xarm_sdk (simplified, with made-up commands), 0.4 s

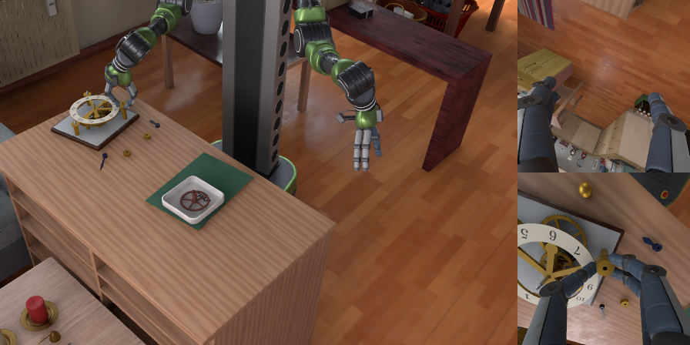R 483 -204 885, 0 1 -100, -41 91 1, 15, tips 0 -16 145, 12 15 146, -12 16 146. L 532 685 1057, 33 34 -88, -94 6 -33, 126, tips 0 75 145, 12 -74 147, -12 -74 147. Base. Camera 1761 930 2073, -67 -32 -67, -46 89 4
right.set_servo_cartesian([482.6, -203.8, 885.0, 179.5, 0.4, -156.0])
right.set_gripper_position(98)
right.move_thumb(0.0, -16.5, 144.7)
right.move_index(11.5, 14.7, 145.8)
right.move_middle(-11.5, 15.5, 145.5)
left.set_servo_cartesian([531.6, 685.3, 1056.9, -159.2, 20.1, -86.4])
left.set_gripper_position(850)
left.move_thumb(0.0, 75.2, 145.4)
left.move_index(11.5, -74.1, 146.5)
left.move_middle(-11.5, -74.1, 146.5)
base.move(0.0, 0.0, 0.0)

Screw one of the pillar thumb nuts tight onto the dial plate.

right.set_servo_cartesian([481.8, -204.3, 885.4, 179.9, -0.2, -191.7])
right.set_gripper_position(11)
right.move_thumb(0.0, -17.5, 144.7)
right.move_index(11.5, 15.9, 145.9)
right.move_middle(-11.5, 16.6, 145.6)
left.set_servo_cartesian([531.8, 685.3, 1056.7, -159.2, 20.1, -86.4])
